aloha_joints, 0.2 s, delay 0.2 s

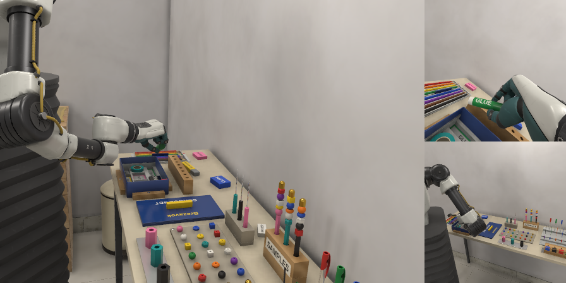R joints -36 23 105 -81 -24 117, 340 -324 102, 59 -10 -80, 72 -37 59, 6, tips 15 31 124, 15 60 126, 7 45 63, -10 43 56, -22 42 51. Torso joints 433. Base. Camera -676 -973 494, 87 40 -29, 43 -90 5
[-0.629, 0.395, 1.824, -1.412, -0.415, 2.046, 0.07, 0.015, 0.031, 0.124, 0.015, 0.060, 0.126, 0.007, 0.045, 0.063, -0.010, 0.043, 0.056, -0.022, 0.042, 0.051, 0.433, 0.000, 0.000, 0.000]

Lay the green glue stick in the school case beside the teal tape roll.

[-0.690, 0.381, 1.749, -1.794, -0.495, 2.597, 0.00, 0.017, 0.045, 0.120, 0.018, 0.046, 0.121, 0.007, 0.045, 0.063, -0.011, 0.044, 0.055, -0.021, 0.041, 0.051, 0.433, 0.000, 0.000, 0.000]
